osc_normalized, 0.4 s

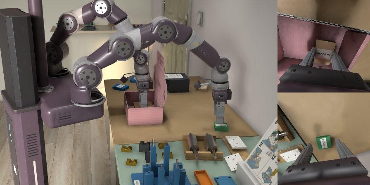R 553 -381 55, 4 -3 -100, 58 82 0, 76. L 381 -65 32, 4 -1 -100, 41 91 0, 53. Base. Camera -408 -1359 646, 48 81 -34, 86 -51 1

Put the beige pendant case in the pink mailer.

[0.000, 0.000, 0.000, 0.000, 0.000, 0.000, -0.62, 0.000, 0.002, -0.068, 0.000, 0.000, 0.000, -0.07, 0.000, 0.000, 0.000]
